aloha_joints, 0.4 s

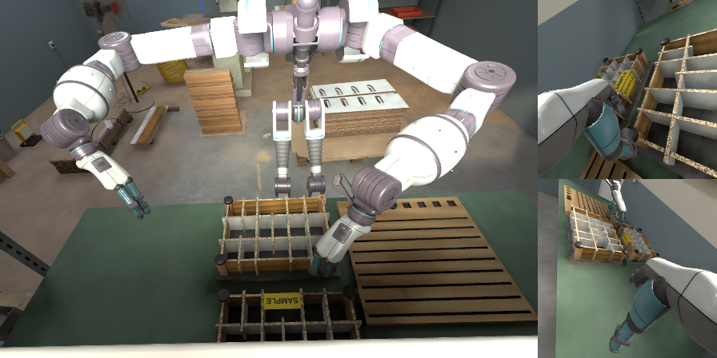R joints 98 86 -82 92 117 -59 -51, 619 -575 187, 0 0 -100, 66 75 0, 119, tips 21 -14 152, 30 130 154, 6 130 155. L joints 104 33 -97 88 75 -44 16, 799 4 95, -1 1 -100, -70 71 2, 20, tips 23 -31 129, 25 -89 135, 8 -54 93. Torso joints 498. Base. Camera 1139 -123 772, -70 -4 -71, 1 100 -6
[1.809, 0.569, -1.690, 1.541, 1.304, -0.774, 0.281, 0.17, 0.023, -0.031, 0.129, 0.025, -0.089, 0.135, 0.008, -0.054, 0.093, 1.709, 1.498, -1.436, 1.605, 2.039, -1.038, -0.898, 1.00, 0.021, -0.014, 0.152, 0.030, 0.130, 0.154, 0.006, 0.130, 0.155, 0.498, 0.000, 0.000, 0.000]

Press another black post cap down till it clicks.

[1.834, 0.590, -1.701, 1.574, 1.298, -0.756, 0.302, 0.22, 0.025, -0.025, 0.136, 0.025, -0.089, 0.135, 0.008, -0.054, 0.092, 1.717, 1.500, -1.429, 1.607, 2.037, -1.044, -0.893, 1.00, 0.021, -0.014, 0.152, 0.030, 0.130, 0.154, 0.006, 0.130, 0.155, 0.496, 0.000, 0.000, 0.000]
